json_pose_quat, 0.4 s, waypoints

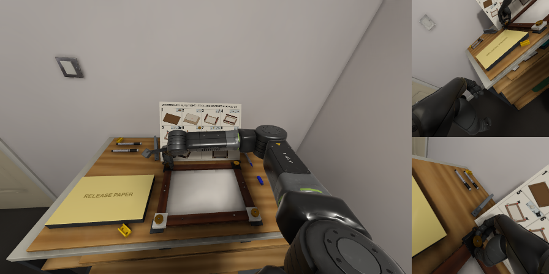R 563 -225 53, 0 0 -100, 99 -15 0, 19, tips 10 30 123, 24 68 126, 5 60 123, -10 43 56, -22 42 51. L 422 349 135, 0 0 -100, -79 61 0, 51, tips 15 -13 124, 24 -80 126, 6 -80 126, -10 -40 66, -21 -39 60. Base. Head -38 30. Camera 116 -56 533, 63 -53 -57, -61 -79 6
{"right": {"position": [0.563, -0.225, 0.053], "rotation": [0.002, 0.758, 0.652, 0.002], "gripper": 0.019, "thumb": [0.010, 0.030, 0.123], "index": [0.024, 0.068, 0.126], "middle": [0.005, 0.060, 0.123], "ring": [-0.010, 0.043, 0.056], "little": [-0.022, 0.042, 0.051]}, "left": {"position": [0.422, 0.349, 0.135], "rotation": [0.000, -0.443, 0.897, 0.000], "gripper": 0.051, "thumb": [0.015, -0.013, 0.124], "index": [0.024, -0.080, 0.126], "middle": [0.006, -0.080, 0.126], "ring": [-0.010, -0.040, 0.066], "little": [-0.021, -0.039, 0.060]}, "base": [0.000, 0.000, 0.000], "head": [-0.664, 0.523]}

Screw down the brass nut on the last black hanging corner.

{"right": {"position": [0.563, -0.222, 0.053], "rotation": [-0.001, 0.753, 0.658, 0.001], "gripper": 0.038, "thumb": [0.015, 0.020, 0.124], "index": [0.023, 0.073, 0.126], "middle": [0.006, 0.075, 0.125], "ring": [-0.010, 0.042, 0.061], "little": [-0.021, 0.040, 0.055]}, "left": {"position": [0.421, 0.350, 0.135], "rotation": [0.000, -0.443, 0.897, -0.001], "index": [0.024, -0.079, 0.126], "middle": [0.006, -0.079, 0.126], "ring": [-0.010, -0.041, 0.065]}, "base": [0.000, 0.000, -0.001], "head": [-0.662, 0.523]}
